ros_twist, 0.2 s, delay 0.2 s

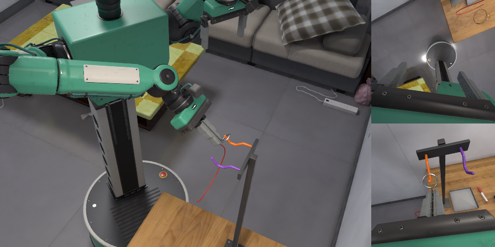R 587 68 511, 66 41 -63, 53 -85 1, 3. L 362 223 635, 0 0 -100, 0 -100 0, 110. Camera 1123 -326 1279, -59 33 -73, 49 87 0

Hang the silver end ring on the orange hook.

right_twist: {linear: {x: 0.026, y: 0.016, z: -0.048}, angular: {x: 0.18, y: -0.30, z: 0.00}}
right_gripper: {position: 0.000}
left_twist: {linear: {x: 0.000, y: 0.000, z: 0.000}, angular: {x: 0.00, y: 0.00, z: 0.00}}
left_gripper: {position: 0.110}
